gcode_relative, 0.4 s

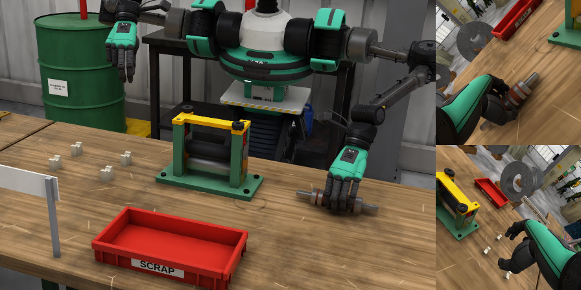R 500 -250 251, 1 1 -100, 96 29 1, 52, tips 14 13 124, 24 80 125, 7 80 125, -10 40 66, -22 39 60. L 547 328 20, -1 0 -100, -97 24 1, 36, tips 15 -21 125, 21 -74 126, 4 -71 126, -12 -68 122, -28 -69 109. Base. Camera 1677 408 637, -87 -30 -40, -34 94 3

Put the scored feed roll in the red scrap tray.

T1 G91 G1 X0.0 Y0.0 Z0.0 A0.0 B0.0 C0.0 S51.5
T2 G91 G1 X0.0 Y0.0 Z0.0 A0.0 B0.0 C0.0 S16.5
T2 M100 (thumb) 3.1 -33.2 -13.5
T2 M100 (index) -0.4 18.6 -6.2
T2 M100 (middle) 0.2 12.2 -4.5
T2 M100 (ring) -0.1 4.7 -1.9
T2 M100 (little) -0.1 1.8 0.0
